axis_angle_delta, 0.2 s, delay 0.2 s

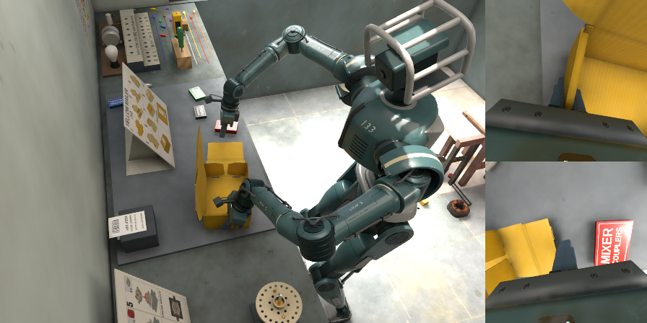R 524 -290 55, 23 17 -96, -3 -98 -18, 0. L 532 123 34, 42 -1 -91, -2 -100 1, 10. Base. Camera 545 846 1148, -6 -67 -74, -100 7 2

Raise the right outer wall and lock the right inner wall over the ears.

right position: 0.0 0.8 -2.1; rotation: 0.90 0.25 -0.35 1.3
left position: 0.0 0.0 -2.3; rotation: 0.05 -1.00 -0.03 1.7; gripper: 0.9
base: 0.0 0.0 0.0
